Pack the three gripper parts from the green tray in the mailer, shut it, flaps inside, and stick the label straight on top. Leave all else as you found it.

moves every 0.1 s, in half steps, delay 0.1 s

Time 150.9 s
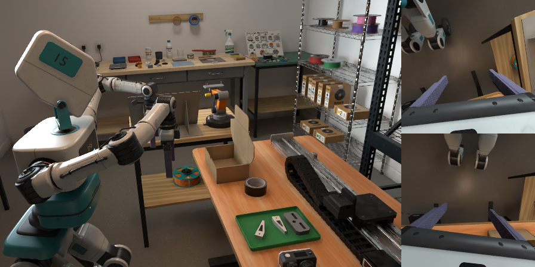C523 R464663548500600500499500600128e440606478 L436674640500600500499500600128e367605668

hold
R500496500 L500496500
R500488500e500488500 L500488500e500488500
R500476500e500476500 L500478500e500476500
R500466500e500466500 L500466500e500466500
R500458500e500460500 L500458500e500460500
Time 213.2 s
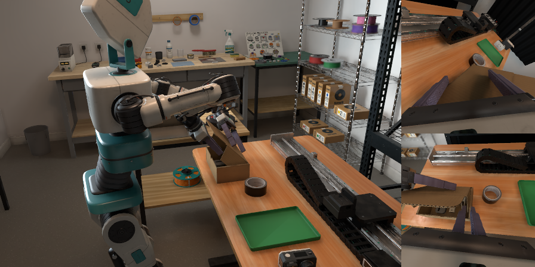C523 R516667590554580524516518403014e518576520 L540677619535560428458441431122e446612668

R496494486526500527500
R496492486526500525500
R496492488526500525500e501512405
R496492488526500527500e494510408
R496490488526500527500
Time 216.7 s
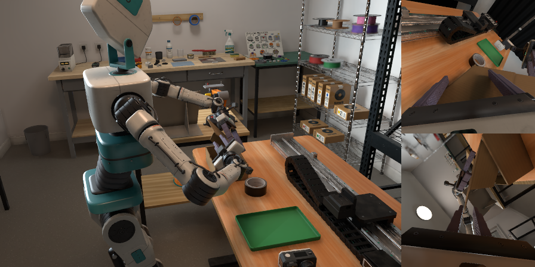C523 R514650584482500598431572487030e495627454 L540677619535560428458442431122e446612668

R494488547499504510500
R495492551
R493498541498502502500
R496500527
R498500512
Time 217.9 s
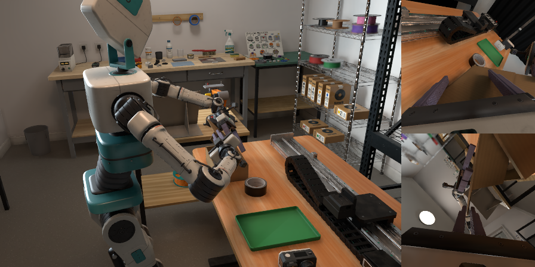C523 R512647597484500599426567488003e498630462 L540677619535560428458442431122e446612668

hold
hold
R498504498501500492500
R492510497502500484500
R488516498505500477500
R483520496504500469500
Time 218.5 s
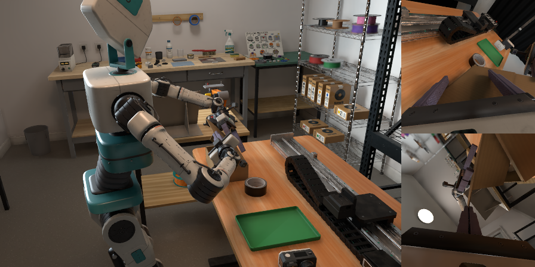C523 R511648597484500599431571489002e498631462 L540677619535560428458442431122e446612668

R485520496505500465500
R488518498505500465500
R492516499505500465500
R492516499505500465500
R494516499505500465500
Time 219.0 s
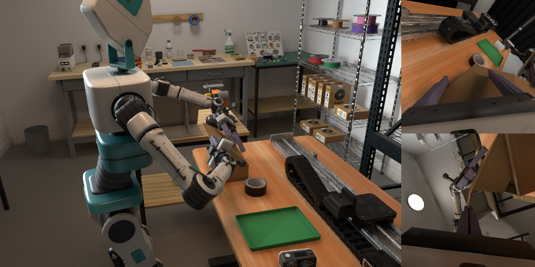C523 R508653596484500599455589493002e493636461 L540677618535560428458442431122e446612668

R496518501505500463500
R498518500505500463500
R498516500505500465500
R500516500505502465500
R500518500505502463500
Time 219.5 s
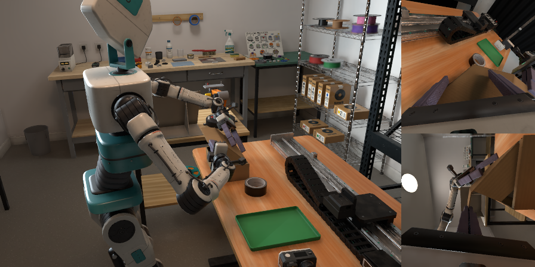C523 R506658596483500599487599498002e489640462 L540677619535560428458442431122e446612668

R500518500505502463500
R502516502505502465500
R504516501505502465500
R504516501505502465500
R506516501505502465500
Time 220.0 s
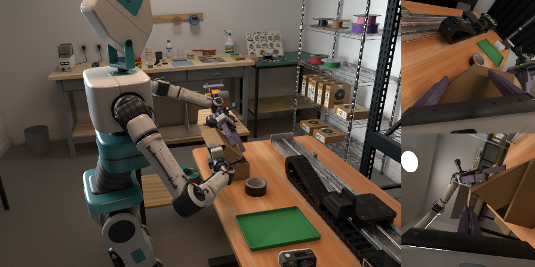C523 R506662596484499599521598504002e485645464 L540677619535560428458442431122e446612668

R506516501503502465500
R508516501505502465500
R508516501505500463500
R510514503505502463500
R508514503504502467500
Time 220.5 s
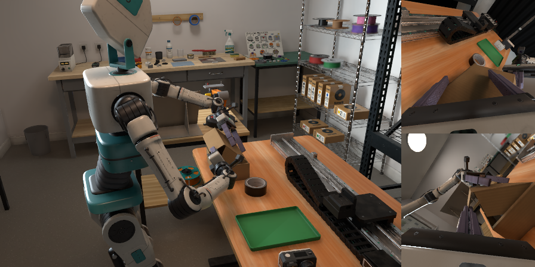C523 R508667596483500599551585509002e482649467 L540677619535560428458442431122e446612668

R508510501503502473500
R506508501502500482510 L500500500
R504504501501500490500
hold
hold
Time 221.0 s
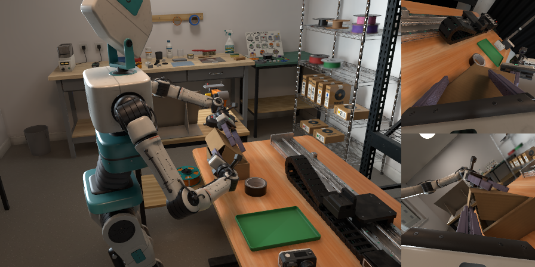C523 R510669597483499599568572512010e480651470 L540677619535560428458442431122e446612668

R502502498
R503502490
R505500479
R505500465
R506498455498502498500
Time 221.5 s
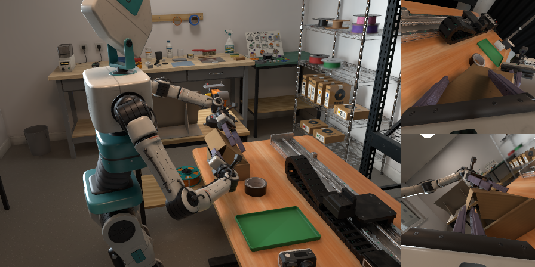C523 R510669595484500599568572511012e480650468 L540677619535560428458442431122e446612668

R502480453491502491500
R494458456485504482488
R488444469481504476500
R484436484479504477500
R484436502479504477500
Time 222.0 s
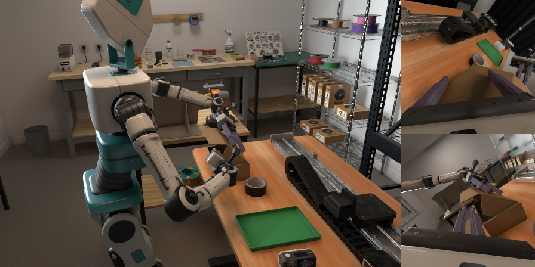C523 R510661583488513598577564502012e482638453 L540677618535560428458442431122e446612668

R486442514481504478500
R492458515488504485500
R497478508493502493500e523470503
R499492504
hold
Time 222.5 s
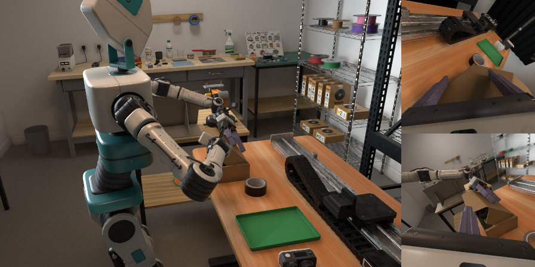C523 R507648585495529596586549490000e494619448 L540677619535560428458441431122e446612668

hold
hold
hold
R500500512495500495500
R497500525488502487500
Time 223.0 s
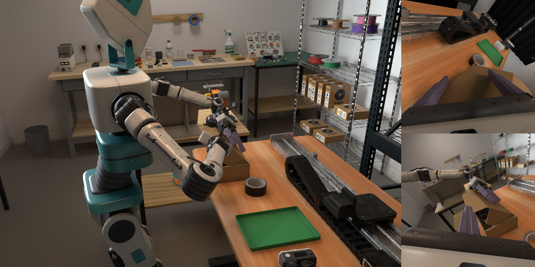C523 R507648585495530595587549489000e494619448 L540677618535560428458442431122e446612668

R498500533486502484500e529502533
R501502536483502482500e516534542
R502506544483504482500
R499508557488504483500
R495516567490504489500
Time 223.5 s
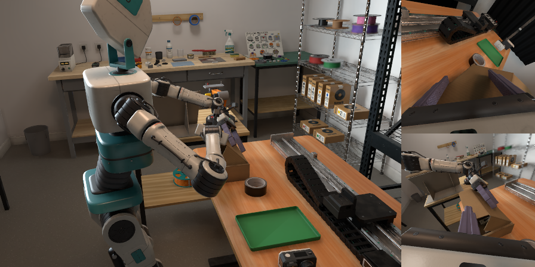C523 R506649596502543590593533482000e501623459 L540677618535560428458442431122e446612668

R489524570
R488530560
R491534538
R494536519e494516517
R503538508
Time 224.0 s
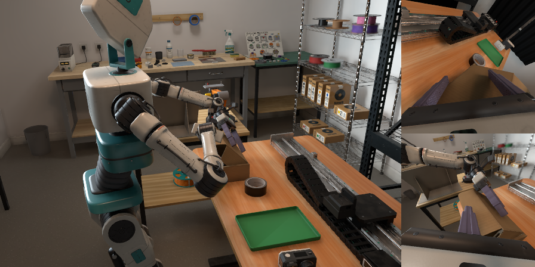C523 R504656611505545589594529480000e502635477 L540677619535560428458442431122e446612668

R509538505
R516538502
R523536503
R529532504
R531528504 L500502500
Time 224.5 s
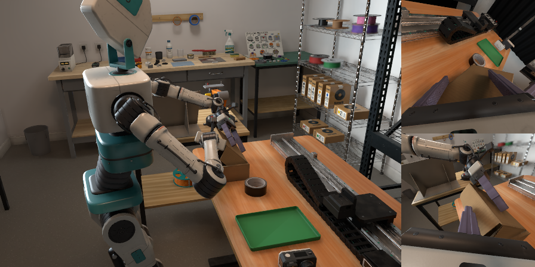C523 R508666613505545589594529481000e501637477 L540677619535560428458442431122e446612668

R527524503 L498504498504504497500
R518522502 L496506499507508495500
R506524499 L494508499513512492500
R498526498 L490512497519516491500
R496526497 L488516498521518491500
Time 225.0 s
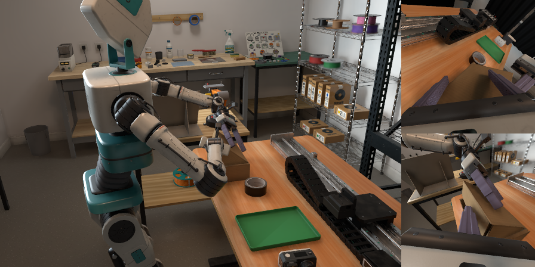C523 R511672613504545589594529481000e502636479 L540678618533564430451449430122e446612668

R496524497498502498500 L488518498519518491500
R491520491496502499500 L490520497515514492500e504490501
R482512486490502499500 L490518499511510494500
R471506480484504498500e485512494
R465500476481506496500e483514496 L494510501506504499500
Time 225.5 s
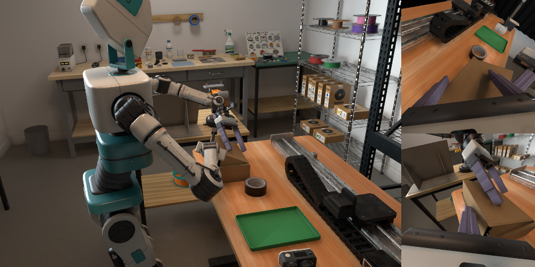C523 R507679611505550586594528478000e498640478 L538680618530570435440461430122e447609669

R465502476484504498500
R474500483488502500500 L500502498
R485500492492502499500
R494500497
hold
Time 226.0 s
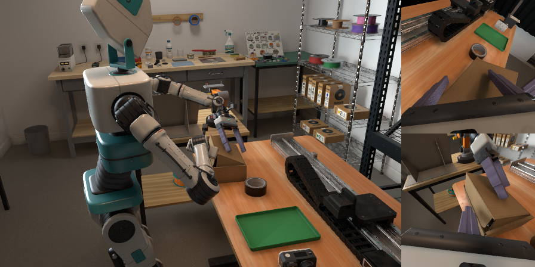C523 R500679606509560579593523472000e496643478 L538681618530571436439462430122e447608669

hold
hold
R500514498500504500500
R501530494500508500500
R503542492500508500500
R505544493500508500500
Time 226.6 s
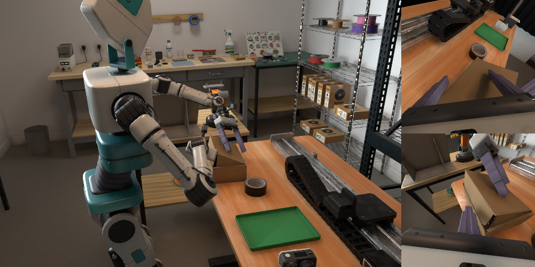C523 R500682605511560579592523470000e493645477 L538681618530571436439462430122e447608669

R508532497500506500500 L498504498502504500500
R508516499 L494506497504508499500
R506506499 L489510493508512499500
L487516490512514498500
L487520490514516496500
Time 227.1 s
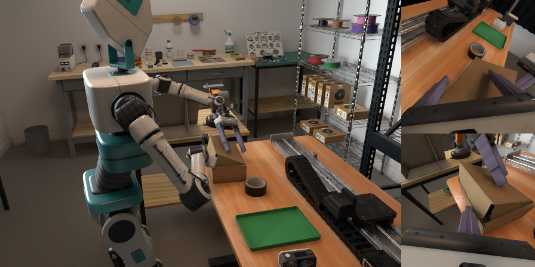C523 R501689604514560579591523466000e489647476 L537681617527572436436464432122e448608668

L489520493514514496500
L492522497516512498500
R500498498 L496524499518510500500
R498490482 L496522501516508500500
R497480460 L498520500512506498500
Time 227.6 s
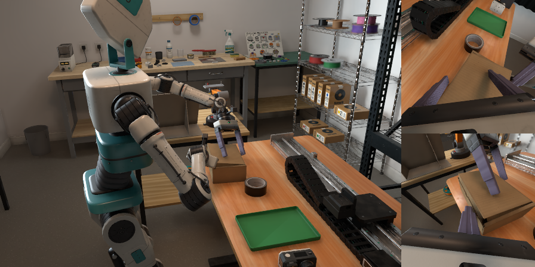C523 R501689604514560579591523466000e490647476 L534685615521579443428473436122e451606666

R495470434502504502500e497468430 L498516500508504499500
R495462414504506503500 L500508502506504499500
R497462404509512507500 L500480514506506499500
R501466403511520511500e436464398 L502454530506510497500
R501470403515524510500e414466402 L501444534505520493500
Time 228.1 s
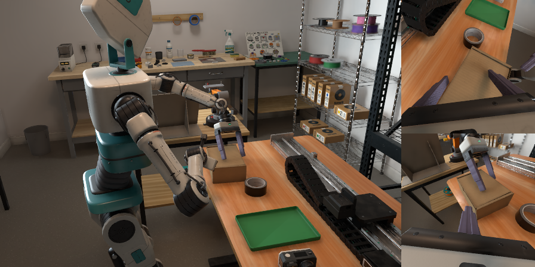C523 R500681585517558580588527462000e486638456 L534687617519583448425478438122e452605665

R505476404515526510500e415452408 L493452535509526493460
R507482414513522510500e428446427 L491464536509526493460
R507486428513520508500e430454443 L488474532507524493460
R506488437511518509500e427462455 L486482530505522495460
R504492457507512505500e438484476 L490486519504514497460
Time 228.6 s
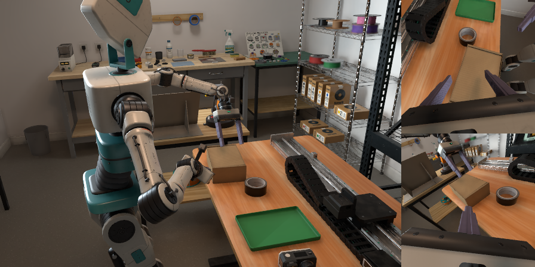C523 R501674561529549582575541449000e465625434 L532675626513586450412487454090e451599668

R504500481504506501500e455508494 L497496506502504500460
R504502497e464522505 L500502502502500500460
Re467524508 L500502500500500500478
Re467524508 L500500500
Re465524511
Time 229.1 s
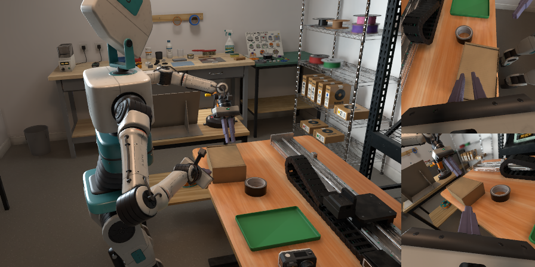C523 R502673555532547582572545447000e453626431 L531673629512587451409490460020e450597669

Re461526513
Re460528515
Re458530520
Re453530524
Re449532529
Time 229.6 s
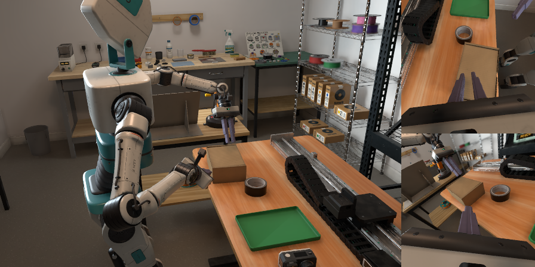C523 R502673555532547582571545446000e442633435 L531673629511586451409489460020e451598668

Re448534533
Re447536539
Re446538548
Re447538554
Re447536559
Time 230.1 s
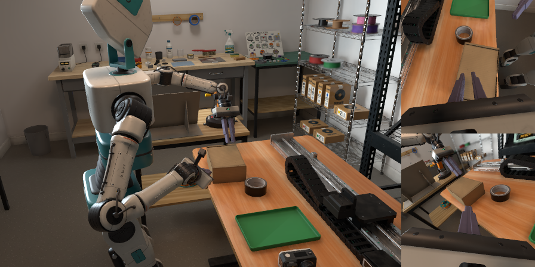C523 R502673555532547582572545446000e428643445 L531673629511586451409489460020e451598668

Re448532567
Re453530573
Re458530576
Re460528582
Re465522585
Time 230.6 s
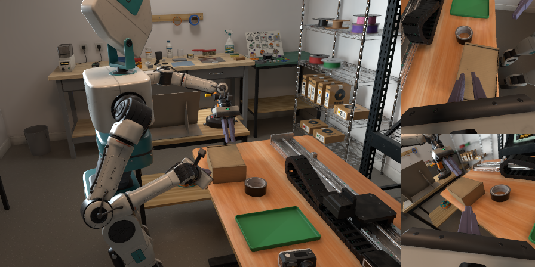C523 R502673555532547582572545446000e414652464 L531673629511586451409489460020e451598668

R500500498498502500536e471516585 L498500502
R503496463505510505500e466498549 L488496518504512497500
R510488420513520510500e458476504 L475492540509526493500
R511488398516526512500e455466482 L468492549511530492500
R514490395518528514500e459468483 L466498549511532492500
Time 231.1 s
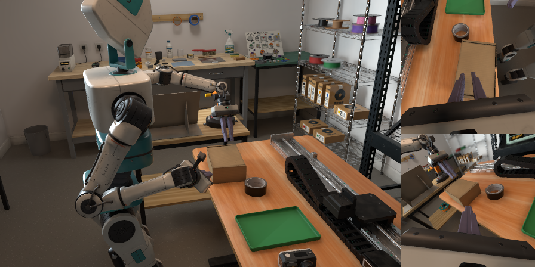C523 R503672546537544582565550443006e404652479 L528673633509588453405493469020e449597670

R516490395518530514500e468472490 L469502542509528493500
R516492393518530512500e473476494 L476504531505522495500
R516494393518530512500e481482492 L486504516504512497500
R518494395518530514500e489488495
R520496394518528514500e499500504
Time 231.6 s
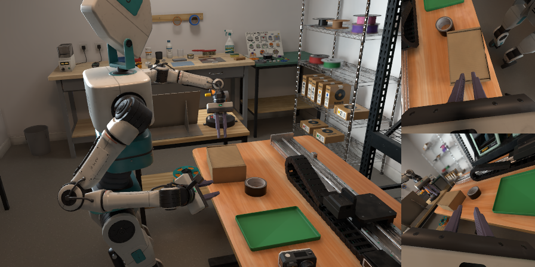C523 R506669517554537576542567438036e396645476 L521673643505591458401500490020e445595673

R520498392518528514500e504504501 L500500500
R520500392518530514500
R520500394516530514500
R520502394516530512500
R520502392518530512500
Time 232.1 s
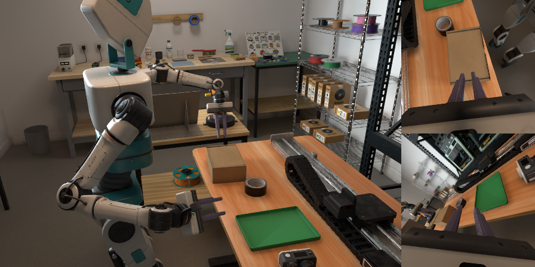C523 R511669487568533565515581443036e396644473 L521673643504591458401500490020e445595673

R522504392518530514500
R522506394516528514500
R522506396516528514500
R522506394516530512500
R522508394518530512500e523500473
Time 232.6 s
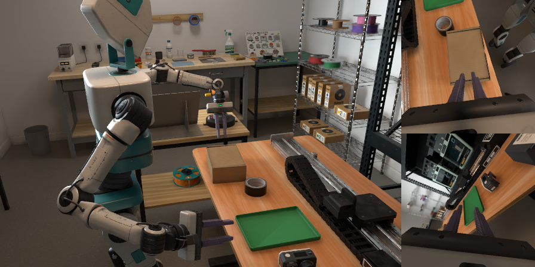C523 R517670457580533550490590457036e401643465 L521673643504591458401500490020e445595673

R522510394518530514500e526498470
R522512394516528514500e527494464
R522514394514528512500
R524514394514526512500
R524516396511522511500
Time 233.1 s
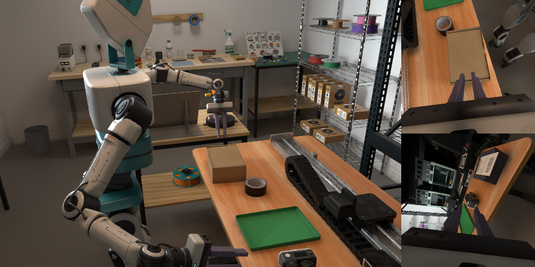C523 R523672427587536533470593478036e408642455 L521673643504591458401500490020e445595673

R525518398509516507500
R523520400505512505500
R521520413
R515516431
R511510458
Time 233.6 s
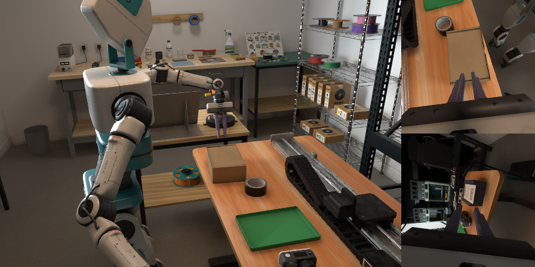C523 R529677400589539525463592490036e425638442 L521673643504591458401500490020e445595673

R506506481
hold
hold
hold
R510508499502500498500
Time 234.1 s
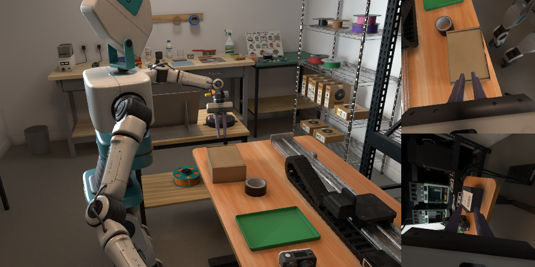C523 R531679394589539524463592490036e430637439 L521673643504591458401500490020e445595673

R522516499501500496500
R537526503503498492500
R545532504503498490500
R545524504501498492500
R539514507501498496500
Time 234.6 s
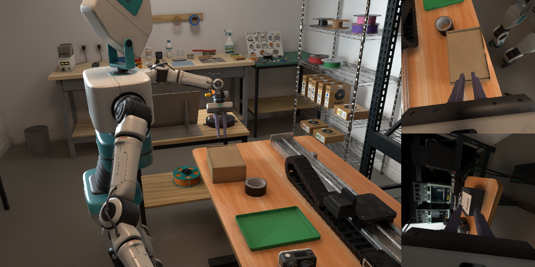C523 R538684395591533526468594491036e442638439 L521673643504591458401500490020e445595673

R533508508
R529504506
R521500505
R511500505
R504500501
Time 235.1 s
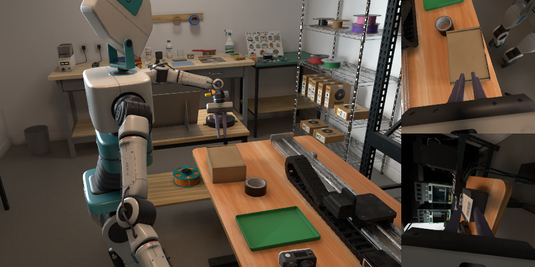C523 R547686396591531527470595491036e451638439 L521673643504591458401500490020e445595673

hold
hold
R500500500500500500464
hold
hold
hold
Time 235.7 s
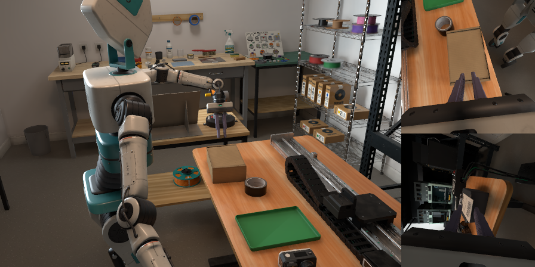C523 R547686397591531527470595491030e451638439 L521673643504591458401500490020e445595673

hold
hold
hold
hold
R500490500
R500472500
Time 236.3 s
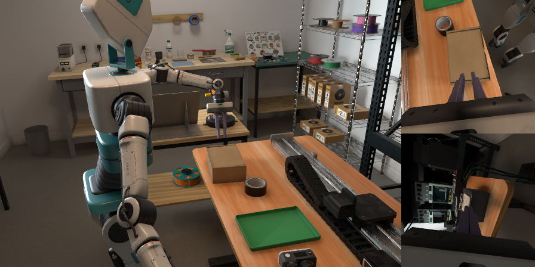C523 R548685397591530527471595491000e451638439 L521673643504591458401500490020e445595673

R500452500
R496440503
R498436512
R496440531500498500500
R493446555500494498500
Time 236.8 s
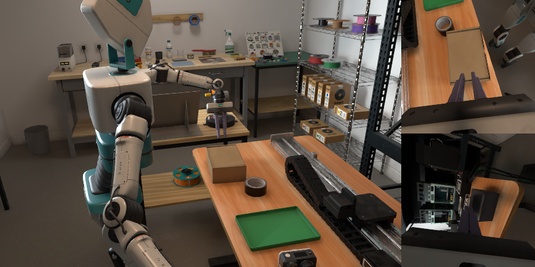C523 R547673398591532527470595491000e441637438 L521673643504591458401500490020e445595673

R490452580500490498500e446510517
R488462594502486498500
R488474605502482498500
R488484609500478500500
R489488610500476500500
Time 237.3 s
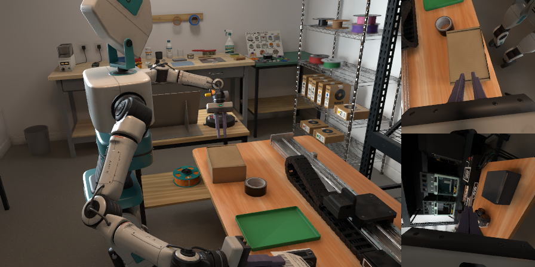C523 R545661420588531536471595488000e426638442 L521673643504591458401500490020e445595673

R487492611502474500500
R487494611502474500500
R487498611500476500500
R486498609500476498500
R486498609502476498500e498512512
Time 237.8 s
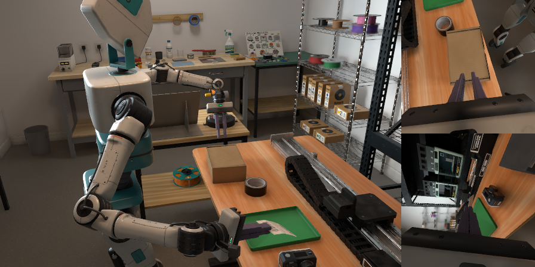C523 R541659450578532554474595482000e420639445 L521673643504591458401500490020e445595673

R488500609502476500500e503512510
R488500609500476500500
R486500609500476500500
R486500609500478500500
R488502607500478500500
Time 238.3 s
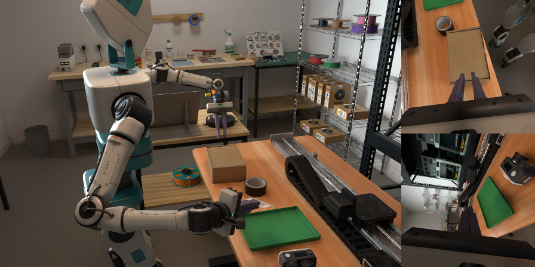C523 R538659481564531570479595477000e420641447 L521673643504591458401500490020e445595673

R488504607500476500500
R488504607500476500500
R486504607500478500500
R486504607500478500500e541514503
R488504605500478500500e549516506
